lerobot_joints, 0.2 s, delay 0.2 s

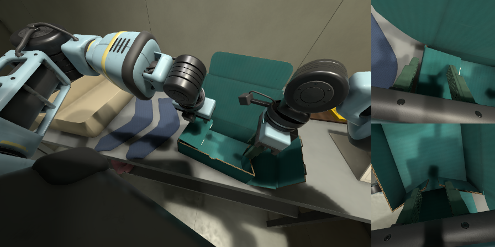R joints 136 22 -94 102 102 -83 -13, 482 -31 877, 0 10 -99, 100 3 0, 41. L joints 140 42 -99 125 72 -82 86, 514 157 885, 47 2 -88, 3 -100 0, 49. Torso joints 290. Base. Head 30 47. Camera 217 40 1190, 59 34 -73, 50 -87 0
{"right_j1.pos": 135.8, "right_j2.pos": 22.1, "right_j3.pos": -93.7, "right_j4.pos": 101.7, "right_j5.pos": 101.7, "right_j6.pos": -82.6, "right_j7.pos": -12.8, "right_grip.pos": 37, "left_j1.pos": 139.8, "left_j2.pos": 42.0, "left_j3.pos": -98.9, "left_j4.pos": 124.8, "left_j5.pos": 71.9, "left_j6.pos": -82.3, "left_j7.pos": 86.4, "left_grip.pos": 45, "t1.pos": 289.7, "forward.pos": 0.0, "left.pos": 0.0, "turn_left.pos": 0.0, "pan.pos": 29.7, "tilt.pos": 47.0}

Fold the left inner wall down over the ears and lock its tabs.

{"right_j1.pos": 135.0, "right_j2.pos": 22.1, "right_j3.pos": -94.5, "right_j4.pos": 101.6, "right_j5.pos": 101.2, "right_j6.pos": -82.3, "right_j7.pos": -13.0, "right_grip.pos": 40, "left_j1.pos": 137.0, "left_j2.pos": 40.9, "left_j3.pos": -100.2, "left_j4.pos": 123.1, "left_j5.pos": 68.5, "left_j6.pos": -80.8, "left_j7.pos": 86.7, "left_grip.pos": 40, "t1.pos": 289.3, "forward.pos": -0.1, "left.pos": -0.1, "turn_left.pos": 0.0, "pan.pos": 29.7, "tilt.pos": 47.0}
